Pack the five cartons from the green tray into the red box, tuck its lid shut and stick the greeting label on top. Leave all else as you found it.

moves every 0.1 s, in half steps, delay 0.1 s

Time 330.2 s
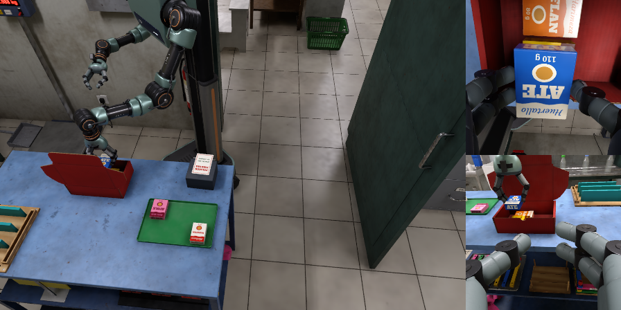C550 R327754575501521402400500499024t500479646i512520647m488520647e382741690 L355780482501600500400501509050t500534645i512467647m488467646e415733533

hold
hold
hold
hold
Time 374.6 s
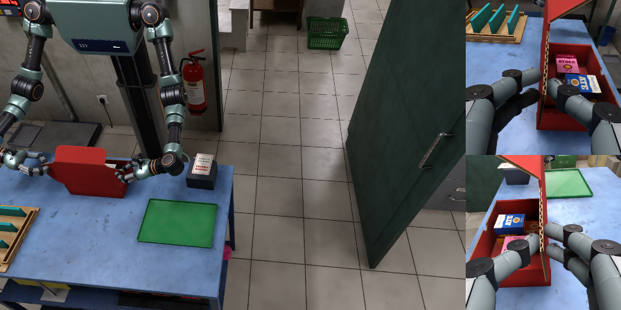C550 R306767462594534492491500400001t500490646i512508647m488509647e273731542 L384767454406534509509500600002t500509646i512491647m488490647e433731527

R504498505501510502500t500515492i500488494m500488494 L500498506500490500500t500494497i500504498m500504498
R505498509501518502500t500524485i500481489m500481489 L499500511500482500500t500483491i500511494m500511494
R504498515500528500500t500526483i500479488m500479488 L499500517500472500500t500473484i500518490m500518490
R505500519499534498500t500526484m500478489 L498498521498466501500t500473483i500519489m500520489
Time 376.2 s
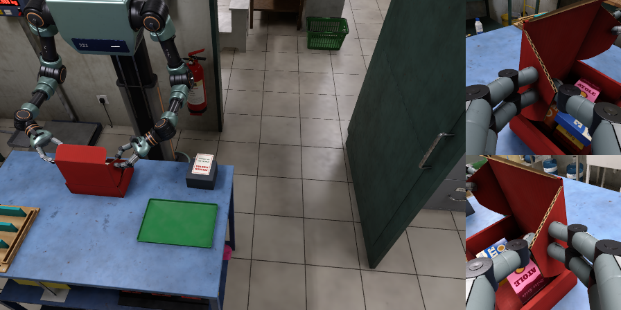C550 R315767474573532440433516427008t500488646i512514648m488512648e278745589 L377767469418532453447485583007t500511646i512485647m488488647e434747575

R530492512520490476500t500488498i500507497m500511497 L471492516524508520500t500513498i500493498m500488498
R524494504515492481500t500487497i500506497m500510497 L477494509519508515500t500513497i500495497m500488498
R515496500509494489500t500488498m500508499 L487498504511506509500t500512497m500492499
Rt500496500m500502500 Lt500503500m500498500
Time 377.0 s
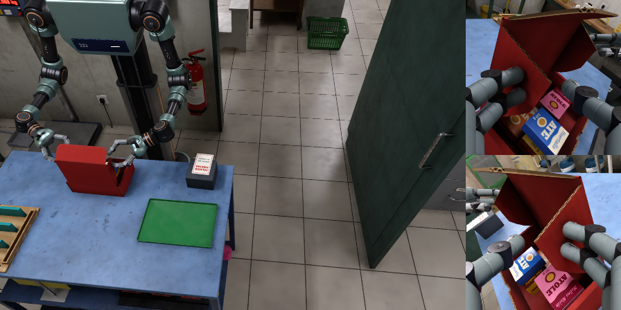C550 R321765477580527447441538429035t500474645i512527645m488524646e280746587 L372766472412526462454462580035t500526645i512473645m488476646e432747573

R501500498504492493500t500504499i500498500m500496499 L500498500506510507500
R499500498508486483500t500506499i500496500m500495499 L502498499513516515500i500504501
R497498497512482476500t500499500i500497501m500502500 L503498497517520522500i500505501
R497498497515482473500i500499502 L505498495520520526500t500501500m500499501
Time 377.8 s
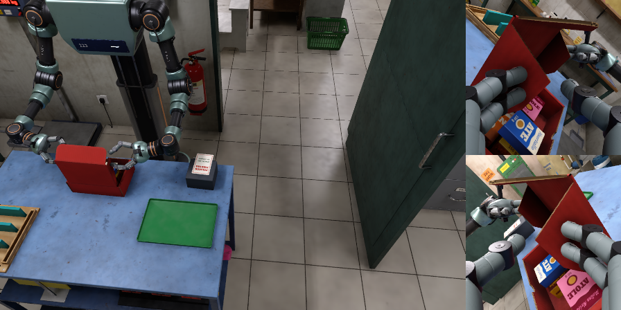C550 R319764476592510463465560428035t500473645i512525647m488526647e277745576 L373765471402510482480439577033t500526646i512476647m488475647e433745560

R494494500518486468500t500498500i500504500m500502500 L508494498523514529500t500502500i500498500m500498500
R496494499520490469500i500504500m500502500 L508494498525512528500i500497500
R496494499523492471500m500502500 L506494498528508525500t500502500i500496500m500498500
R498494499525496472500i500501500 L506494498529506523500
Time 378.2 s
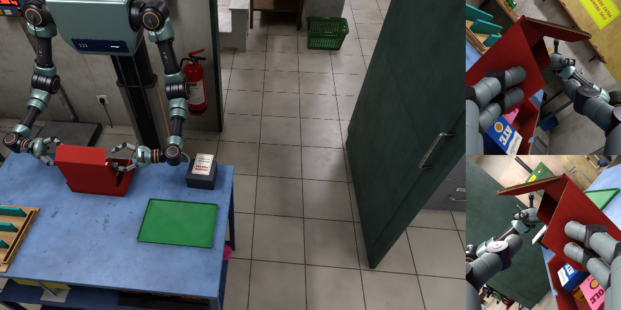C550 R318763476596494472485574434041t500470645i512529647m488529646e277743568 L375764471401493491499425567037t500528646i512475647m488473647e432744552

R498494499528500475500i500499500 L506494498533502520500m500499500
R498494499529502479500t500498500i500499500m500501500 L504494499534498515500t500501500i500498500m500499500
R497494497532502481500 L504494499537496512500m500499500
R497494497532502481500t500498500i500502500m500502500 L503494497536496510500t500502500i500498500m500497500
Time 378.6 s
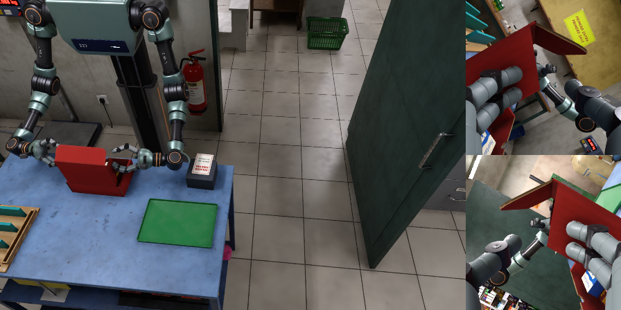C550 R317762476594483470500587450043t500470645i512530647m488530646e278743566 L376763470402481489512413548041t500530646i512472647m488471647e431743550

R499494496532502482500 L503494495538498510500
R499494496533502484500t500497501i500503500m500503501 L503492495538498510500t500502500i500498500m500497500
R498492494535502486500 L503492495537498506500t500503500i500497500m500496500
R498490494536502488500t500497500i500503500m500503500 L503492495538498504500
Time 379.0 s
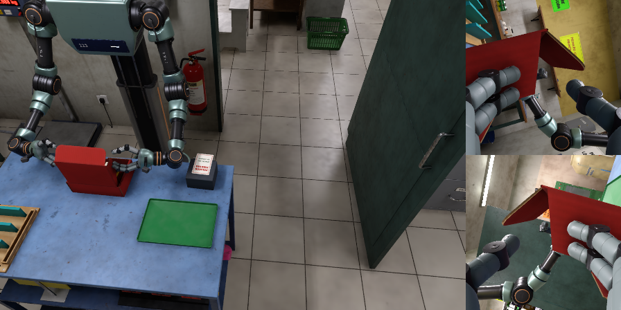C550 R316761474591479465511595471047t500468645i512532647m488532647e279744567 L377762468404478482518404523045t500531646i512470647m488468647e431744553

R498488494536500494500t500496500i500505500m500506500 L500488494537502498500t500505500i500495500m500494500
R500488494537498498500t500498500i500502500m500504500 L500486492538504493500t500503500i500497500m500496500
R502488491535496505500t500494500i500506500m500508500 L497486490534508488500t500507500i500493500m500491500
R504486491530492512500t500497500i500503500m500505500 L495488489531510483500t500503500i500497500m500495500
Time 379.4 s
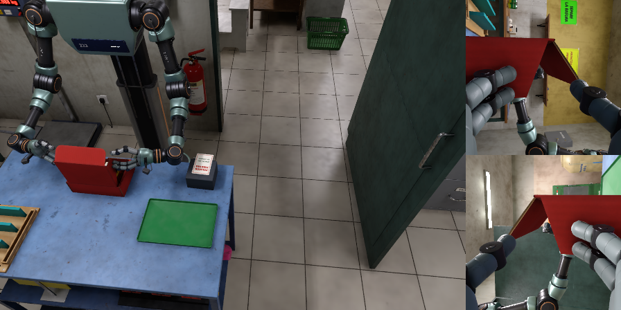C550 R316760473590484460516599497056t500464646i512535647m488537647e278744571 L377760466404484478517401497054t500536646i512466647m488463646e433745555

R508488491523490523500t500495500i500505500m500506500 L491488492520512476500t500505500i500495500m500493500
R511490495515490529500 L488490495508512471500
R514490498508492535500t500497500i500503500m500504500 L485490500500512465500t500504500i500496500m500495500
R515492500502494537500t500497500i500503500m500504499 L487492504495508462500t500503500i500497500m500495500
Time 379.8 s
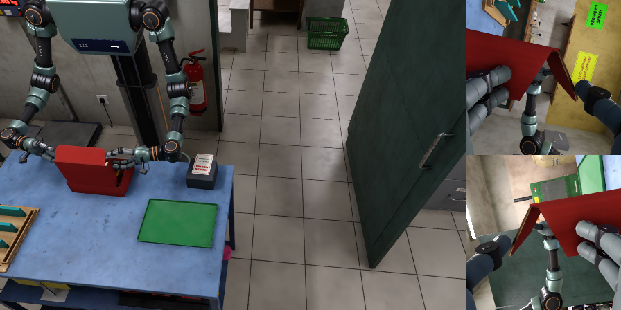C550 R317758471593504464502599515065t500459646i512540647m488543647e276743570 L375758464401503484500402481065t500541646i512461647m488457646e434743553

R515494502498496536500t500498500 L487492506492504465500m500497500
R514494504495498533500 L487492506489504468500
R509494504496500522500m500501500 L491494505490502478500i500499500m500500501
Rm500500501 Lm500501501
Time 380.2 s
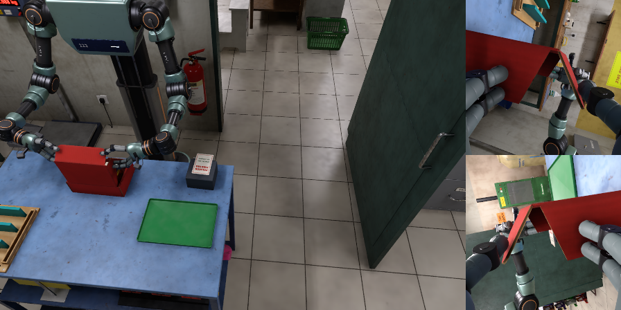C550 R320758471590528467476596514070t500457646i512542647m488546646e276743569 L373758465405528488474404486070t500543646i512458647m488453646e433744552

Rm500498501 L499500502m500503500
Lm500503500
Rm500497501 Lt500498500i500501500m500501500
Rm500497500 Lt500494500i500504500m500503500
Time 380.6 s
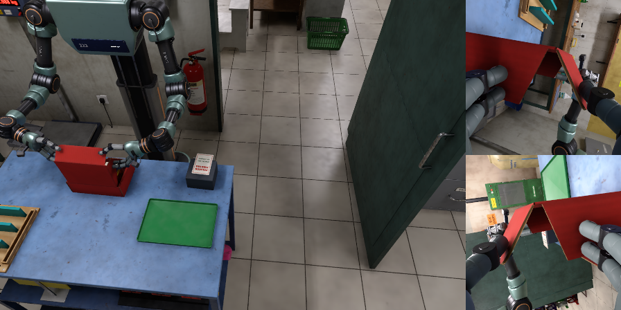C550 R320757471589531466472595514070t500456646i512542647m488546646e277744570 L372758465406531487470405489071t500544646i512458647m488454647e433744552

R502500506498498501500m500496500 L500500506500502500500t500492499i500506499m500505500
R504504513497496503500 L499504513498504501500t500494499i500504499m500504500
R504510522490494503500m500496500 L502510520492506500500i500503500m500504500
R505514532480492504500 L503516532478508502500t500497500i500503500m500504500
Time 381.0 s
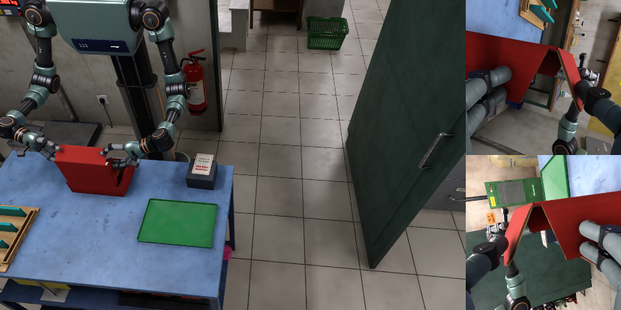C550 R320758471589532467471595513070t500456646i512542647m488544647e277744570 L372758466406531488470405489063t500539645i512462646m488456647e433744553

R506518536470490502500 L503520539468510505500i500502501
R507524538465488502500 L503524539464512506500t500498500m500501500
R505528538463486502500m500499500 L502528537464514506500t500499500i500499500
R504528534466482504500m500500501 L502530535466516504500m500499500
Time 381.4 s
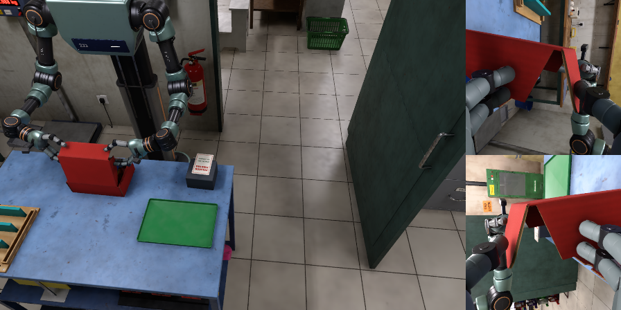C550 R321762478591527468469595493068t500456646i512542647m488541647e277745576 L373762473404527489472405510059t500538645i512465646m488459647e434745559

R505530532466480505500m500501500 L502534535466518504500
R506530529469480507500 L501534533467520501500t500499500i500498501
R508532529469480509500 L500536529468522499500
R508534527470480513500m500501500 L501536527467522495500
